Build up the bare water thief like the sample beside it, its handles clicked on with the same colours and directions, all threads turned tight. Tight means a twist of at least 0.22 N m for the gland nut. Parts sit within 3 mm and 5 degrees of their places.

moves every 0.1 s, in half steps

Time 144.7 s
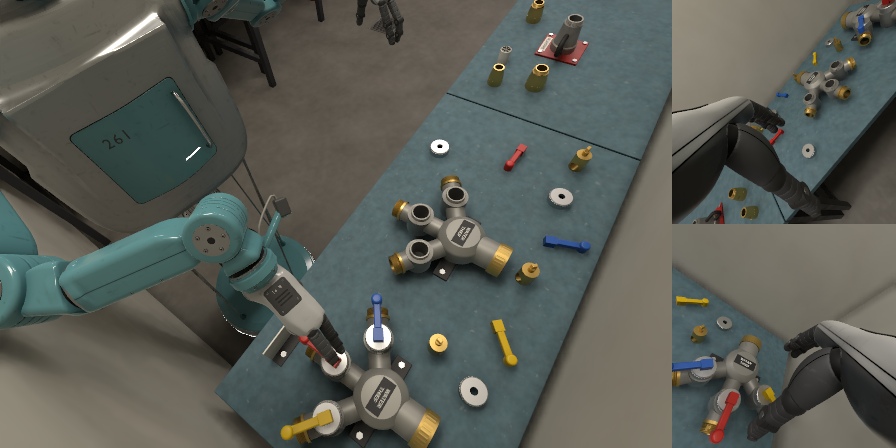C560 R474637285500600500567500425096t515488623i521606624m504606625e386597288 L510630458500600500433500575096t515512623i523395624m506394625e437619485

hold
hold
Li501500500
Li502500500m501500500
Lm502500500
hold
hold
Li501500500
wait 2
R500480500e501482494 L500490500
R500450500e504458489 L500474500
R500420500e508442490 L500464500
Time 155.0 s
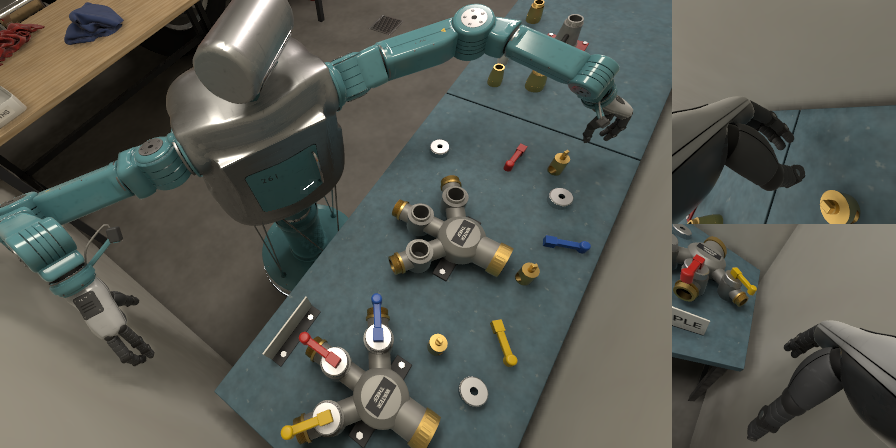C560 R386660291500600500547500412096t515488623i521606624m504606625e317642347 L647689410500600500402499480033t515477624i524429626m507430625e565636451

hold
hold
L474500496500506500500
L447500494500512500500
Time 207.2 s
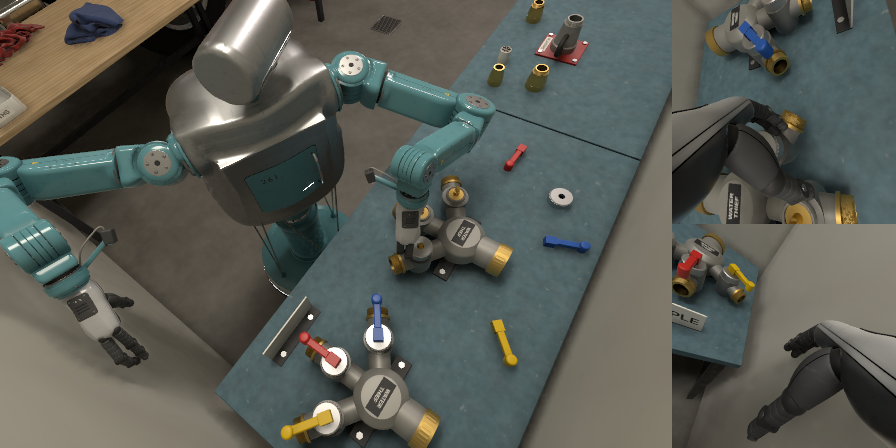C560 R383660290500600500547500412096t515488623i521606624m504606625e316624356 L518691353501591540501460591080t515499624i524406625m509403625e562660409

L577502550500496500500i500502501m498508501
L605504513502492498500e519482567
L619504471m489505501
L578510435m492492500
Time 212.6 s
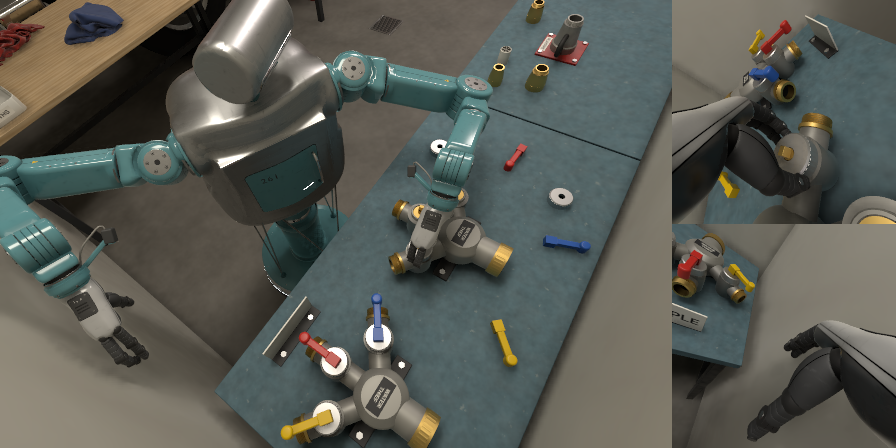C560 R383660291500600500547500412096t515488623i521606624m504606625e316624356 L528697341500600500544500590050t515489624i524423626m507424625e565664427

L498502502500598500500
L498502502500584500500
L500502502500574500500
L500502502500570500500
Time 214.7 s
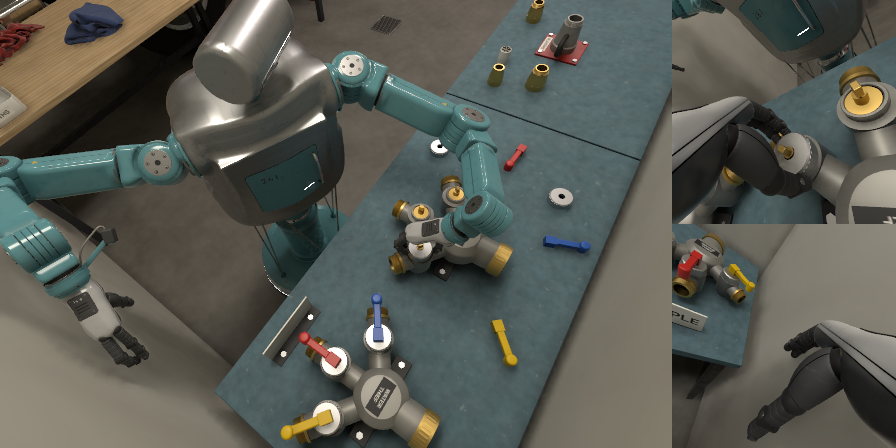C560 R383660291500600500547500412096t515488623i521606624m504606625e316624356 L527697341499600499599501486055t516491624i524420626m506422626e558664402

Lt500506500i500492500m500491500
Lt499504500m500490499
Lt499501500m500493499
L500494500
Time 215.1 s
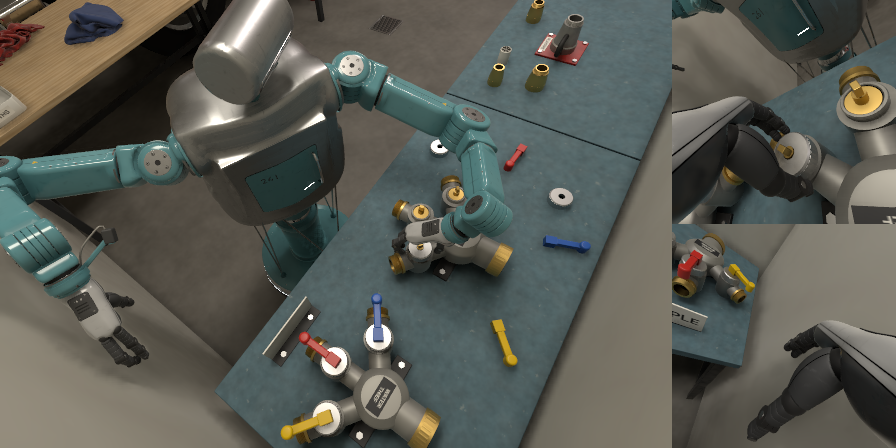C560 R383660291500600500547500412096t515488623i521606624m504606625e316624356 L527696341499600499599501486067t516495624i524413626m506412625e558664402

L500476500
L500458500
L498444500
L498442500
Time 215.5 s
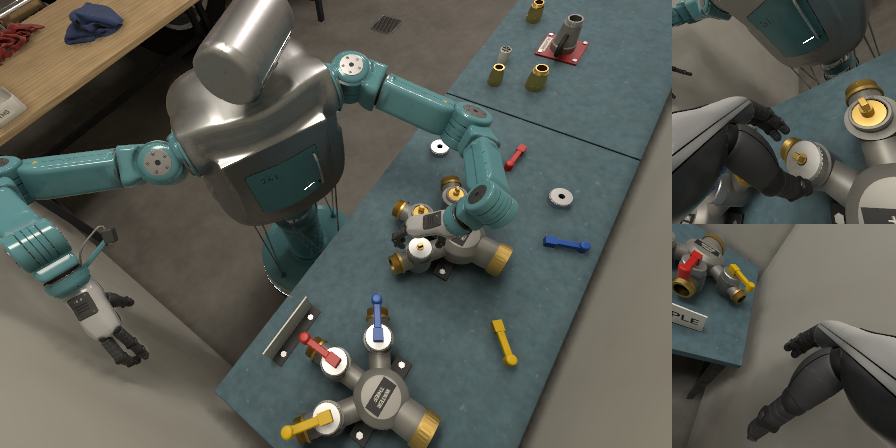C560 R383660291500600500547500412096t515488623i521606624m504606625e316624356 L527687341499600499599501486067t516495624i524413626m506412625e558661401

L500452500
L500468500
hold
L500496500
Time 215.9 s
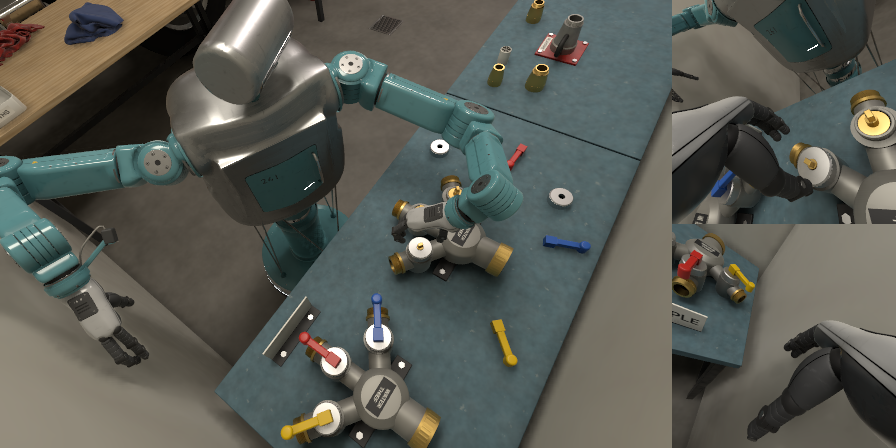C560 R383660291500600500547500412096t515488623i521606624m504606625e316624356 L527682341499600499599501486067t516495624i524413626m506412625e558658400

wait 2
B499502500
B494512500
B487526501
B481538501
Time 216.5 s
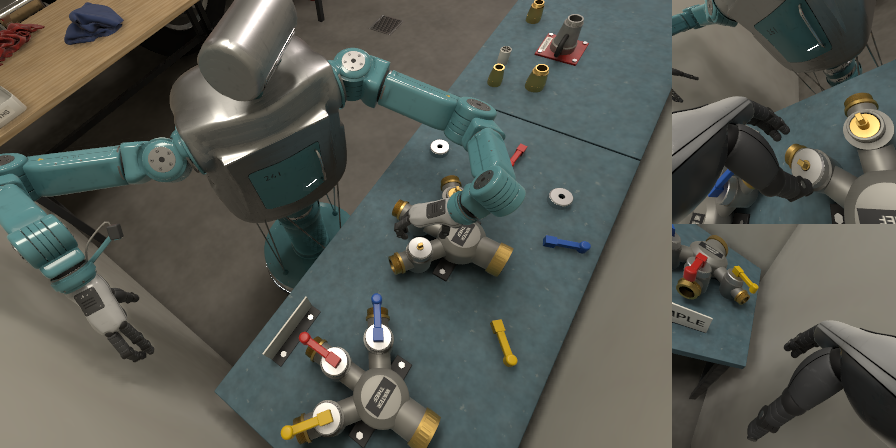C560 R385660293500600501547500412096t515488623i521606624m504606625e319624361 L528682344499600500599501486067t515494624i524413626m506412625e561658404

B477545501
B477545501
B481538501
B487526500
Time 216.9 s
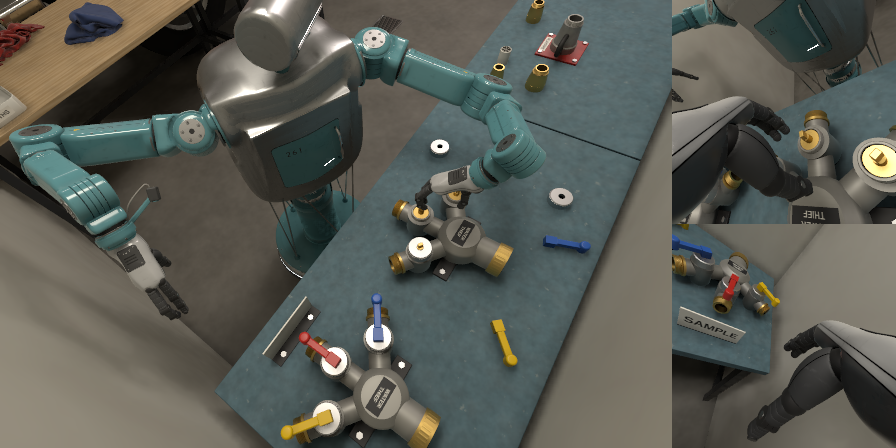C560 R399660311500600500547500412096t515488623i521606624m504606625e332624378 L542682362499600499599501486067t515494624i524413626m506412625e574658422

B494512500
hold
hold
hold
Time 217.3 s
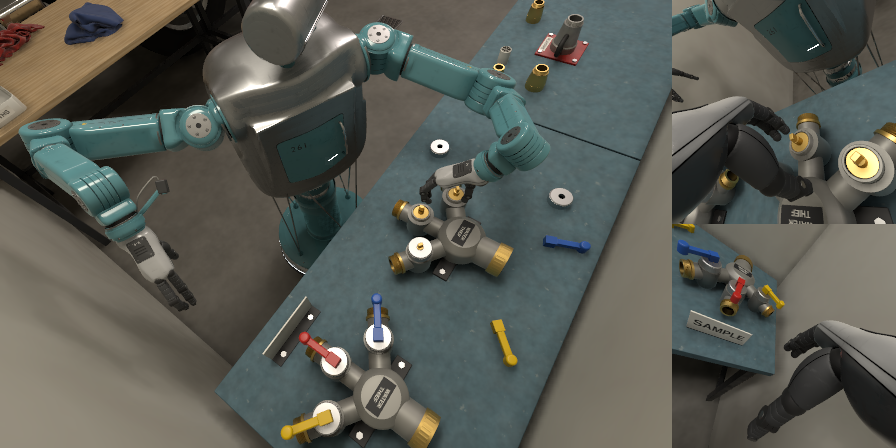C560 R401660315500600500547500412096t515488623i521606624m504606625e334624381 L545682366499600499599501486067t515494624i524413626m506412625e576658425

hold
hold
hold
L539504508500480500500t500502500i500497500m500497500
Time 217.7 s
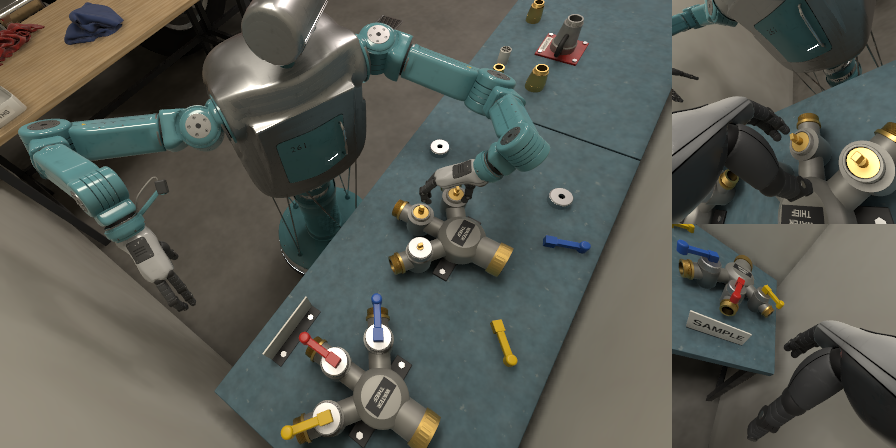C560 R401660315500600500547500412096t515488623i521606624m504606625e333624381 L545682366499600499599501486067t515494624i524413626m506412625e576658425

L579510515500458500500t500505500i500495500m500495500
L610516522500440500500
L623518525500432500500
L631520526502430500500
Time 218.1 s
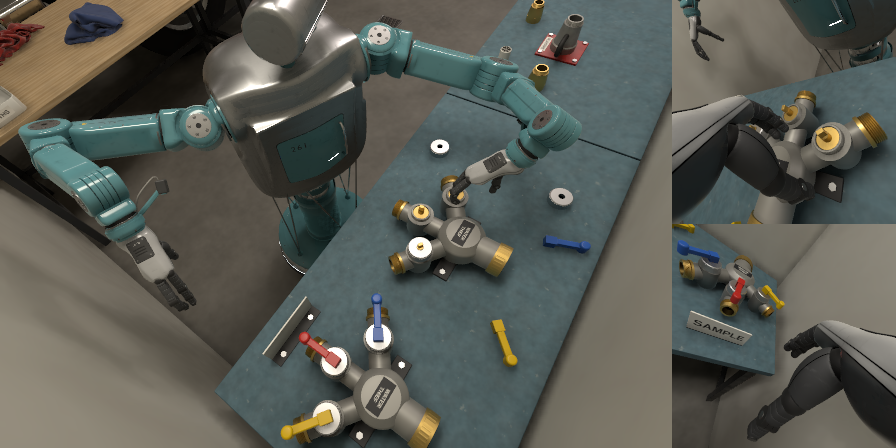C560 R402660315500600500547500412096t515488623i521606624m504606625e334624381 L562684370499600499598501518076t515499625i524408626m506408625e581658439

L633522525502428500500e516490572
L633524525500428498500e513488565
L631524528500428498500e509492555
L631528526500430498500e505496542
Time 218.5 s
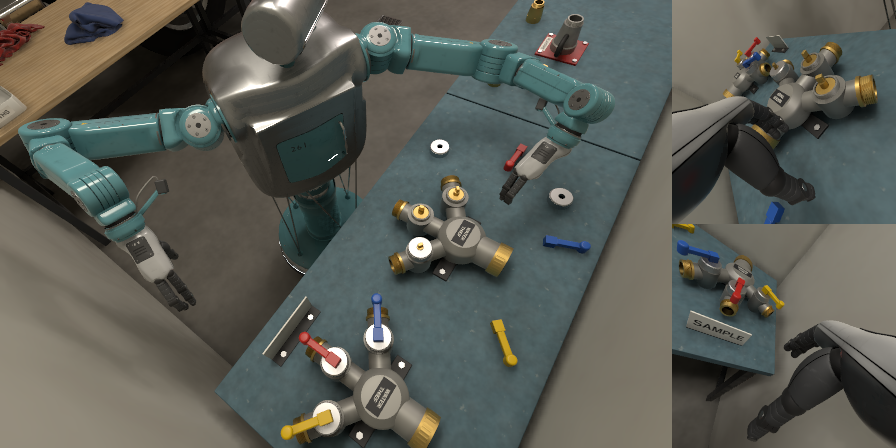C560 R402660315500600500547500412096t515488623i521606624m504606625e334624381 L593689376499600500571501570077t515499624i524408626m506408625e584657452

L630532524500430498500
L629538524500430498500
L620544524500434500500
L590548516502450500500
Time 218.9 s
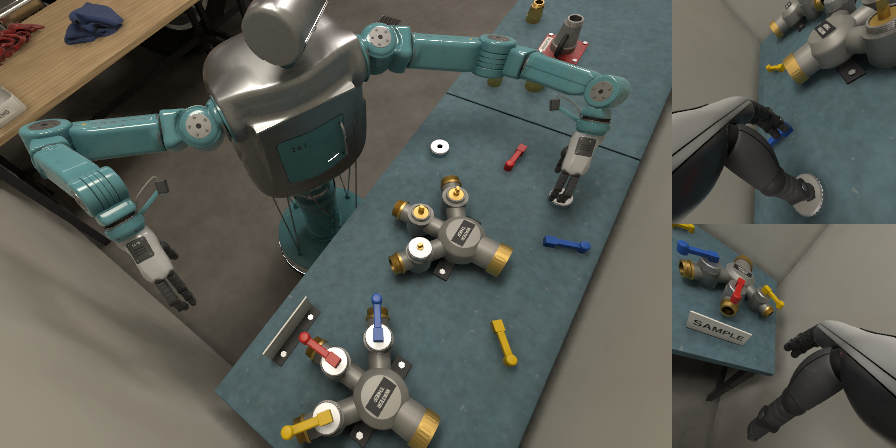C560 R402660315500600500547500412096t515488623i521606624m504606625e334624381 L620697381499600500529501596077t515499624i524408626m506408625e584657456

L557546508502468498500
L527530502
L508510500500496498500
hold
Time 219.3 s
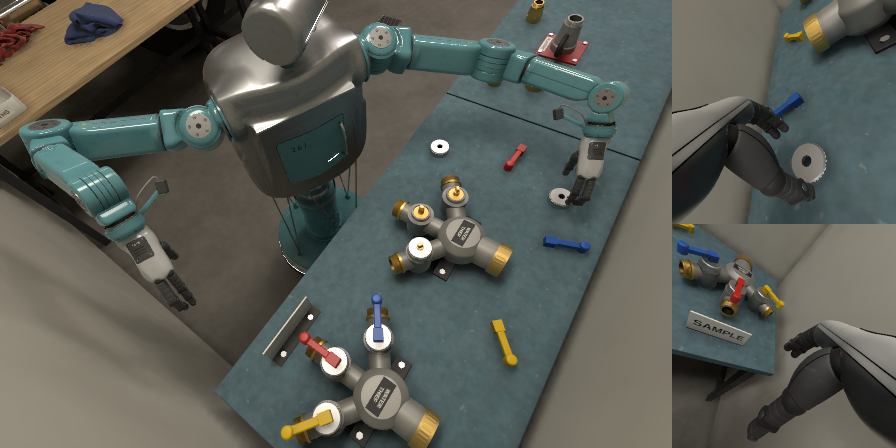C560 R402660315500600500547500412096t515488623i521606624m504606625e334624381 L628703383500600500514500599077t515499624i524408626m506408625e584659455

hold
hold
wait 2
L498500498
hold
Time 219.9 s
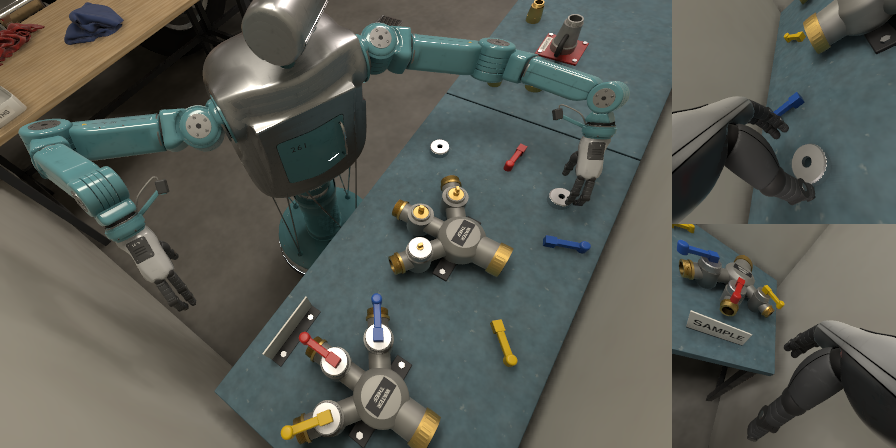C560 R402660315500600500547500412096t515488623i521606624m504606625e334624381 L628703382500600500515500599077t515499624i524408626m506408625e584659455

hold
hold
L500520500t500495500i500503499m500505500
L502538500
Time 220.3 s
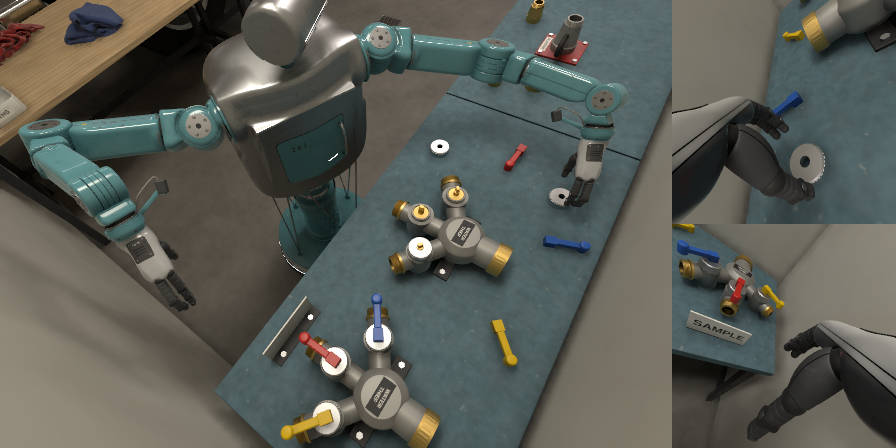C560 R402660315500600500547500412096t515488623i521606624m504606625e334624381 L627706382500600500514500599072t516497625i524410625m506410625e584659455

L502548502i500503500m500505500
L500546502t500496500i500506500m500505500
L500538500t499496500m500505500
L500528500t499496500i500505500m500505500
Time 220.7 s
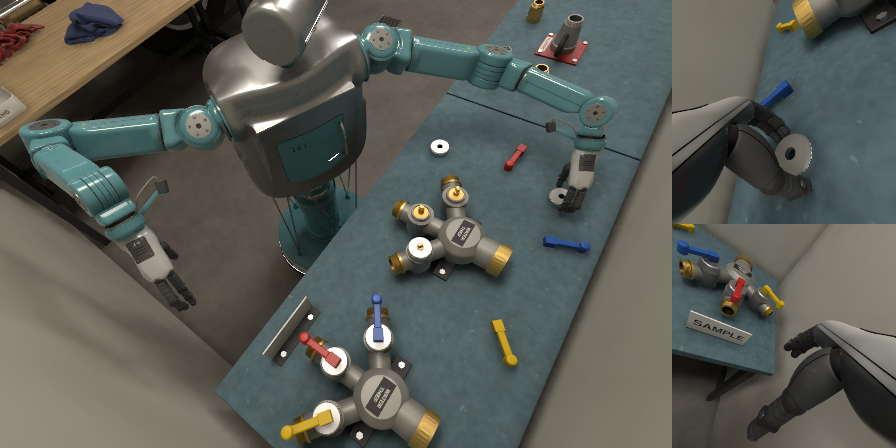C560 R402660315500600500547500412096t515488623i521606624m504606625e334624381 L628714383500600500515500599063t515493625i524415625m506415625e583663454

Lt500496500i500505500m500505500
L500504500t500496500i500505500m500505500
Lt500496500i500505500m500505500
Lt500496500i500505500m500505500
Lt500497500i500501500m500501500
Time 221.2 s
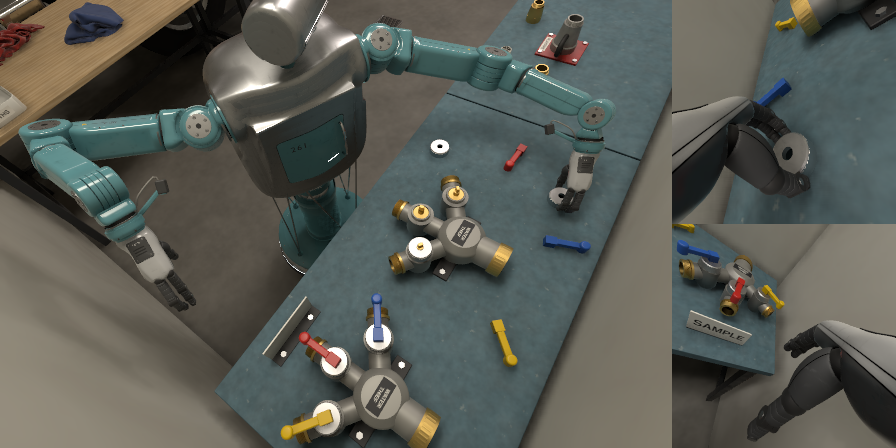C560 R402660315500600500547500412096t515488623i521606624m504606625e334624381 L628716383500600500515500599053t515489625i524421625m506422625e583664454

Lt501490499i500503500m500503499
Lt501483498i499506499m500506498
Lt501482498i499508499m500507498
Lt501482498i499510499m500510498
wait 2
L496470499m500509498
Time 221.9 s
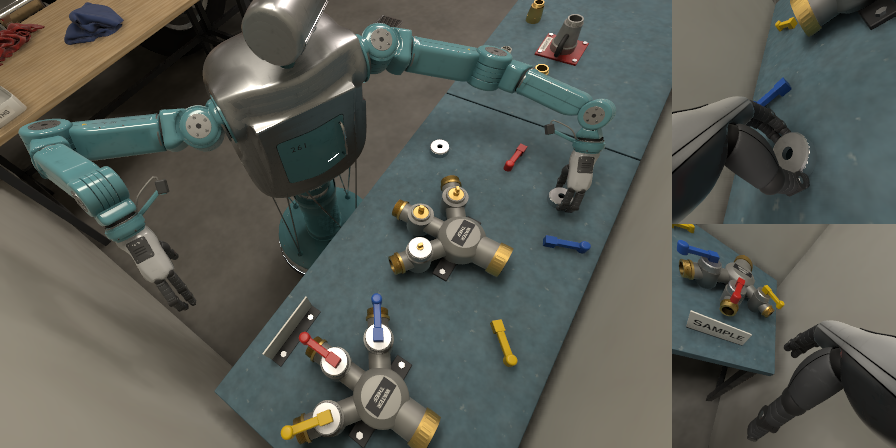C560 R402660315500600500547500412096t515488623i521606624m504606625e334624381 L628715383500600500515500599051t515488624i524421625m506422625e583664454

L485440499
L456416498e507464550
L423412497
L397422497
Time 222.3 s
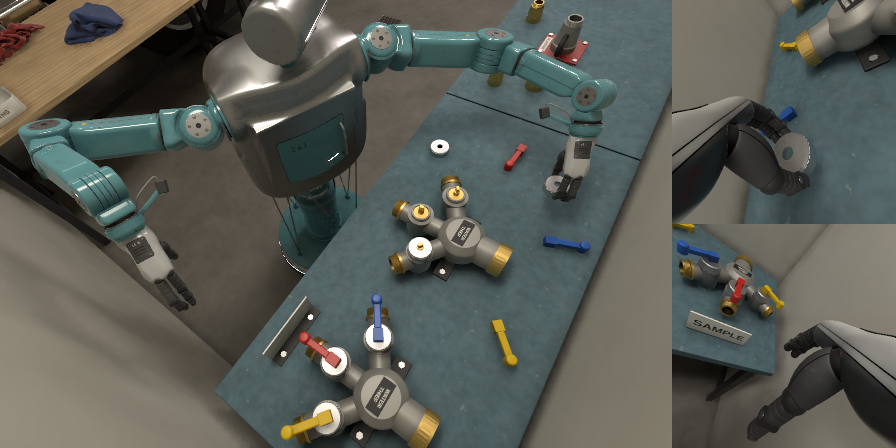C560 R402660315500600500547500412096t515488623i521606624m504606625e334624381 L616698382501600500514500599051t515488624i524422625m506422625e584657463

L382438496
L374452496
L370460495498500502500
L368468495
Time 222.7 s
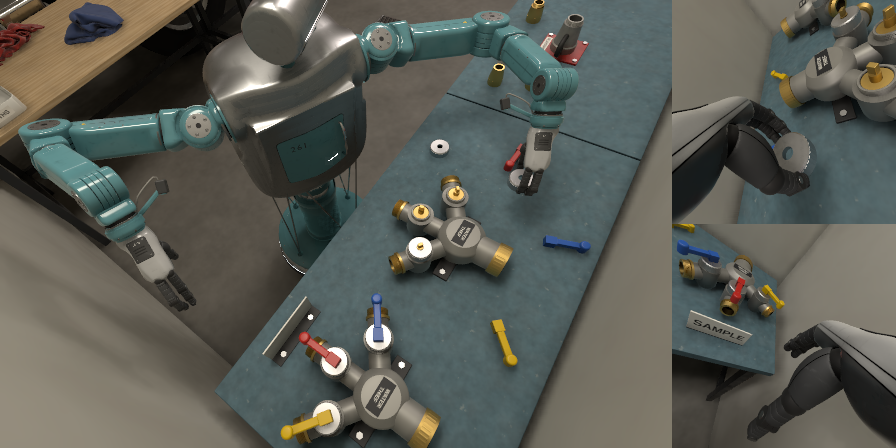C560 R402660315500600500547500412096t515488623i521606624m504606625e334624381 L590689381501600500514500599051t515488624i524422625m506422625e583652473

L367472493
L367478493
L371484492
L394494495e503504479
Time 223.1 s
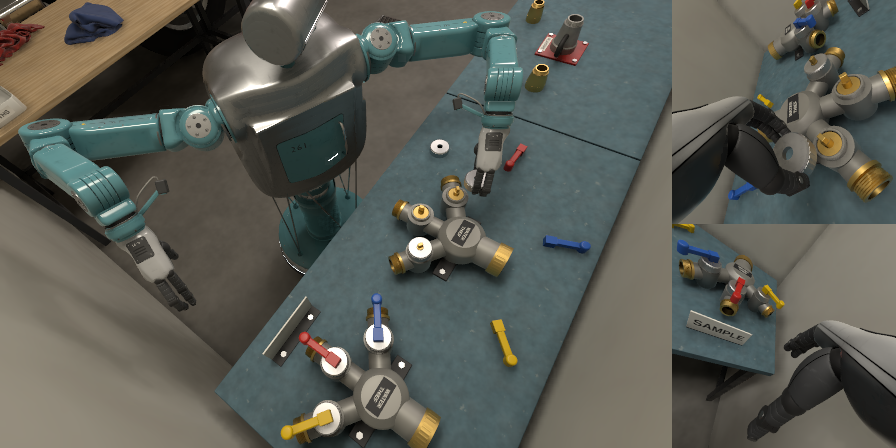C560 R402660315500600500547500412096t515488623i521606624m504606625e334624381 L566685380501600500514500599051t515488624i524422625m506422625e584652473

L423500497
L459502499
hold
hold
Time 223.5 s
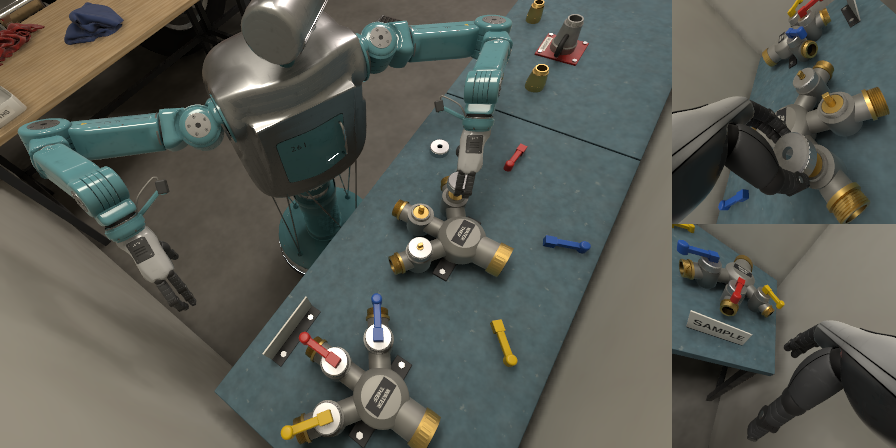C560 R402660315500600500547500412096t515488623i521606624m504606625e334624381 L556685380500600500514500599051t515488624i524422625m506422625e584653470

hold
L500508498
L500518498
L500528498
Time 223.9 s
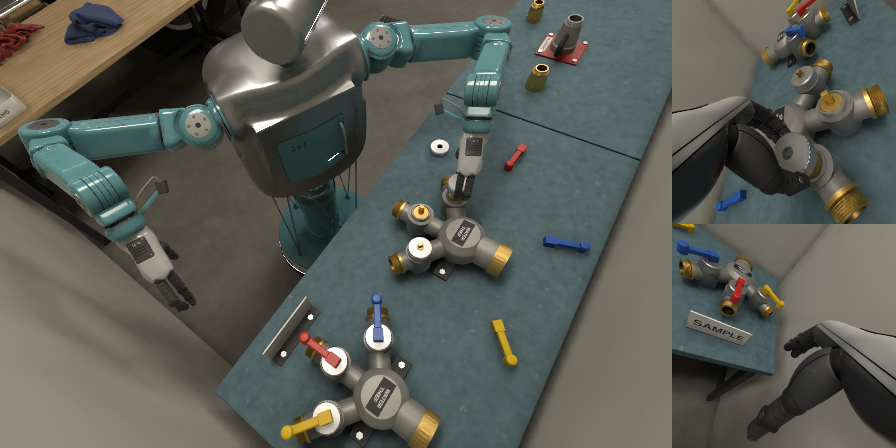C560 R402660315500600500547500412096t515488623i521606624m504606625e334624381 L556688379500600500514500599051t515488624i524422625m506422625e584653470

L500530500
L500528500
L498524500
L500520500
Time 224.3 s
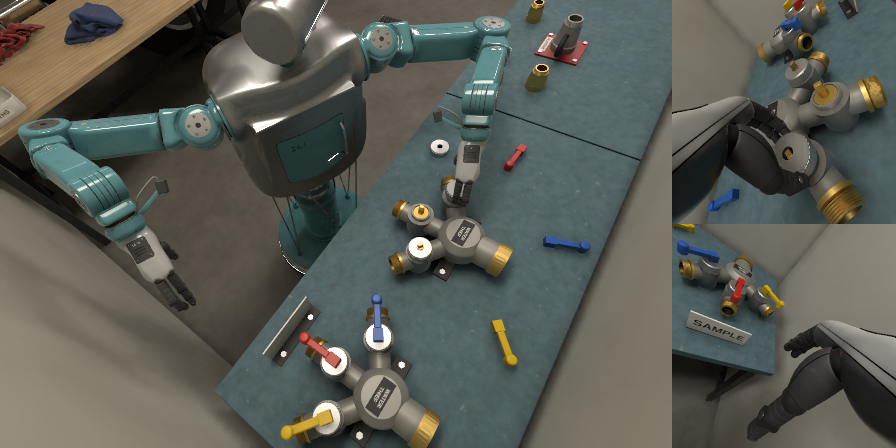C560 R402660315500600500547500412096t515488623i521606624m504606625e334624381 L555693379500600500514500599051t515488624i524422625m506422625e583655471

L500516500500506500500
L500510500500540500500
L500504500500578500500
L498504500500600500500
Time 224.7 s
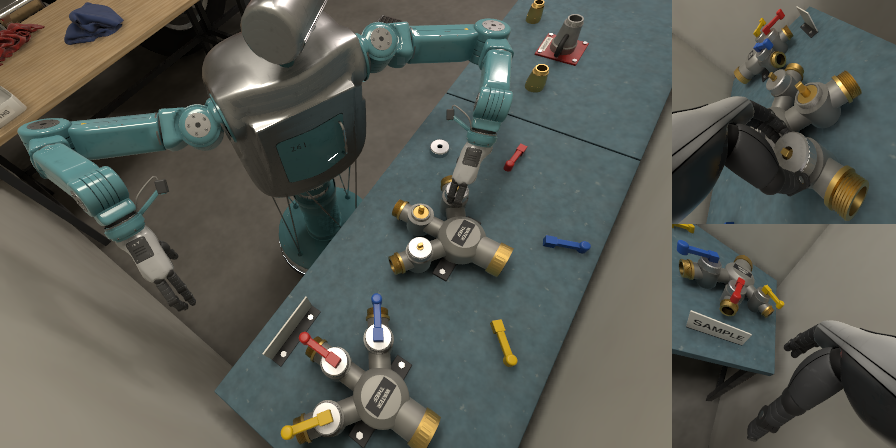C560 R401660315500600500547500412096t515488623i521606624m504606625e333624381 L555695379500600500549500587051t516488625i524422625m506423625e583656470

L498504500500606500500
L498502500500576502500t499481497
L500502500500536502500
hold
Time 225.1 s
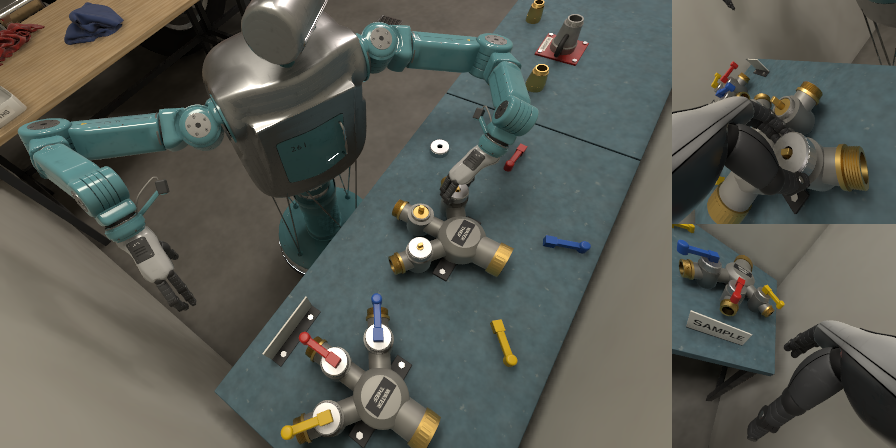C560 R402660315500600500547500412096t515488623i521606624m504606625e334624381 L555695379499600500581501558051t515488624i524421625m506422625e583660460

hold
hold
L498496498509500488500t500489499i500506499m500505499
L493488497519500473500t500498500i500501500m500501500
